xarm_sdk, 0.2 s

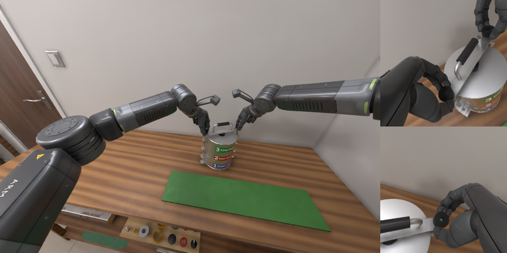R 634 -246 216, 8 22 -97, 93 -37 -1, 22, tips 14 29 124, 24 66 125, 6 66 124, -10 41 57, -22 41 52. L 595 -75 216, -9 -22 -97, -94 34 1, 21, tips 15 -28 124, 24 -64 125, 6 -65 125, -10 -40 59, -21 -39 54. Base. Head -1 29. Camera 117 -2 553, 84 -1 -55, -1 -100 0
right.set_servo_cartesian([633.9, -245.8, 215.7, -179.6, -13.8, 68.3])
right.set_gripper_position(198)
right.move_thumb(14.4, 28.7, 123.9)
right.move_index(23.6, 66.0, 125.0)
right.move_middle(5.8, 66.2, 124.1)
right.move_ring(-9.7, 40.8, 57.1)
right.move_little(-21.5, 40.6, 52.0)
left.set_servo_cartesian([594.9, -74.8, 216.4, 179.3, -13.9, -109.7])
left.set_gripper_position(189)
left.move_thumb(15.4, -28.0, 123.8)
left.move_index(23.6, -64.0, 125.1)
left.move_middle(6.1, -64.8, 124.5)
left.move_ring(-9.6, -39.7, 59.2)
left.move_little(-21.1, -39.3, 53.6)
base.move(0.0, 0.0, 0.0)
head.move(-0.5, 29.4)

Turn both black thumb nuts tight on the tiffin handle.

right.set_servo_cartesian([635.2, -246.3, 216.2, -180.2, -13.6, 52.9])
right.set_gripper_position(58)
right.move_thumb(18.4, 44.7, 118.9)
right.move_index(22.6, 58.0, 123.0)
right.move_middle(5.8, 60.2, 122.1)
right.move_ring(-10.7, 42.8, 56.1)
right.move_little(-21.5, 41.6, 51.0)
left.set_servo_cartesian([595.3, -75.2, 216.1, 179.2, -13.9, -124.7])
left.set_gripper_position(69)
left.move_thumb(14.4, -32.0, 122.8)
left.move_index(23.6, -63.0, 125.1)
left.move_middle(6.1, -63.8, 124.5)
left.move_ring(-9.7, -40.8, 57.0)
left.move_little(-20.7, -39.5, 52.9)
base.move(0.1, 0.0, 0.0)
